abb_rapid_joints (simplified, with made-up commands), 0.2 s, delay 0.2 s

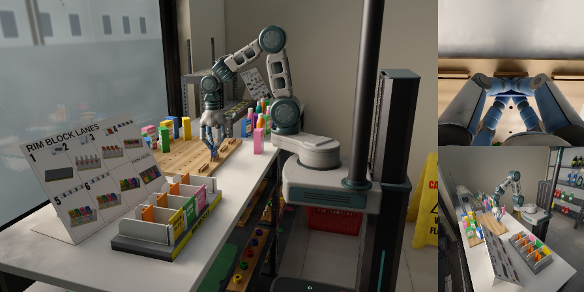R joints 34 -38 3 127 0 50 -41, 487 -74 947, 0 0 -100, 71 70 0, 3, tips 0 -10 156, 10 0 157, 0 12 157, -12 0 157. Torso joints 595. Base. Camera 5 1202 1395, 32 -89 -31, -94 -33 -4
MoveAbsJ [34.2,-38.2,3.0,127.3,0.2,49.8,-40.8], v10, fine, tool0;
g_MoveTo 3.4;
Set_thumb [0.0,-10.2,156.5];
Set_index [10.1,0.0,157.0];
Set_middle [0.0,12.2,156.8];
Set_ring [-11.9,0.0,156.6];
Set_torso [594.8];
Set_base [0.0,0.0,0.0];

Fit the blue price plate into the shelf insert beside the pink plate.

MoveAbsJ [33.5,-38.3,-1.0,125.2,0.3,55.9,-40.2], v150, fine, tool0;
g_MoveTo 0.0;
Set_thumb [0.0,16.9,137.4];
Set_index [-27.8,0.0,124.3];
Set_middle [0.0,-26.9,125.1];
Set_ring [26.8,0.0,125.6];
Set_base [0.1,0.0,0.0];
